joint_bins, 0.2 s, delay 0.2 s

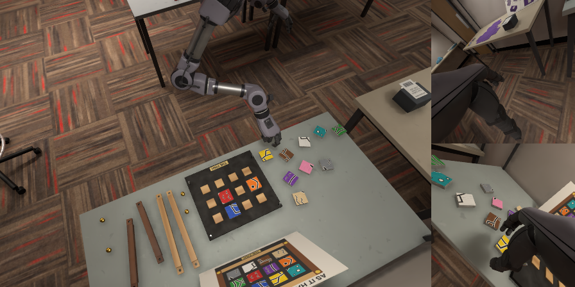R joints -34 21 117 -14 -60 58, 286 -410 78, -1 0 -100, 78 -62 -1, 61, tips 15 9 124, 24 85 125, 5 85 125, -11 40 66, -27 38 59. L joints -50 21 135 1 -47 20, 230 320 121, 0 0 -100, -100 0 0, 96, tips 15 12 123, 26 -105 124, 5 -106 125, -16 -106 122, -40 -102 103. Torso joints 577. Base. Camera 230 -1007 1031, -16 47 -87, 97 25 -5

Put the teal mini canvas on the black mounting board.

153 130 120 180 127 46 164 128 128 128 128 128 128 128 128 128 128 128 128 128 128 128 128 128 128 128 128 128 255 128 128 128 128 128 128 128 128 128 128 128 128 128 128 128 128 128 128 128
